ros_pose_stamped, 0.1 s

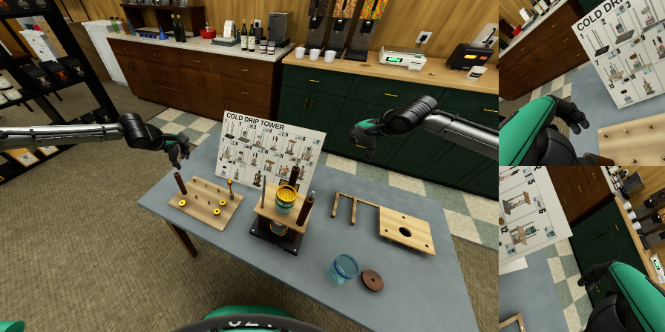R 559 -368 1001, 5 -25 -97, 99 14 1, 70, tips 15 4 124, 24 89 126, 7 89 125, -10 40 66, -21 39 59. L 551 237 954, 0 0 -100, -99 12 0, 37, tips 15 -21 124, 24 -73 126, 6 -72 125, -10 -40 66, -21 -39 60. Base. Head 0 43. Camera 103 0 1389, 70 0 -72, 0 -100 0
right_pose: {position: {x: 0.5590, y: -0.3678, z: 1.0014}, orientation: {x: 0.651, y: 0.748, z: -0.081, w: 0.101}}
right_gripper: {position: 0.0702}
right_thumb: {thumb_x: 0.0151, thumb_y: 0.0041, thumb_z: 0.1245}
right_index: {index_x: 0.0239, index_y: 0.0891, index_z: 0.1255}
right_middle: {middle_x: 0.0068, middle_y: 0.0895, middle_z: 0.1252}
right_ring: {ring_x: -0.0096, ring_y: 0.0402, ring_z: 0.0657}
right_little: {little_x: -0.0212, little_y: 0.0389, little_z: 0.0594}
left_pose: {position: {x: 0.5514, y: 0.2374, z: 0.9541}, orientation: {x: 0.662, y: -0.750, z: 0.001, w: 0.001}}
left_gripper: {position: 0.0365}
left_thumb: {thumb_x: 0.0150, thumb_y: -0.0210, thumb_z: 0.1244}
left_index: {index_x: 0.0242, index_y: -0.0727, index_z: 0.1260}
left_middle: {middle_x: 0.0062, middle_y: -0.0724, middle_z: 0.1249}
left_ring: {ring_x: -0.0098, ring_y: -0.0399, ring_z: 0.0661}
left_little: {little_x: -0.0214, little_y: -0.0393, little_z: 0.0598}
base: {forward: 0.0000, left: 0.0000, turn_left: 0.000}
head: {pan: 0.002, tilt: 0.752}

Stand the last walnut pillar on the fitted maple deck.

right_pose: {position: {x: 0.5590, y: -0.3679, z: 1.0012}, orientation: {x: 0.651, y: 0.748, z: -0.082, w: 0.101}}
right_gripper: {position: 0.0697}
right_thumb: {thumb_x: 0.0150, thumb_y: 0.0035, thumb_z: 0.1245}
right_index: {index_x: 0.0239, index_y: 0.0889, index_z: 0.1255}
right_middle: {middle_x: 0.0068, middle_y: 0.0896, middle_z: 0.1252}
right_little: {little_x: -0.0209, little_y: 0.0388, little_z: 0.0592}
left_pose: {position: {x: 0.5611, y: 0.2726, z: 0.9244}, orientation: {x: 0.664, y: -0.747, z: 0.000, w: 0.000}}
left_gripper: {position: 0.0366}
left_thumb: {thumb_x: 0.0151, thumb_y: -0.0207, thumb_z: 0.1244}
left_middle: {middle_x: 0.0062, middle_y: -0.0725, middle_z: 0.1249}
left_ring: {ring_x: -0.0099, ring_y: -0.0406, ring_z: 0.0653}
left_little: {little_x: -0.0212, little_y: -0.0395, little_z: 0.0595}
head: {pan: -0.001, tilt: 0.750}
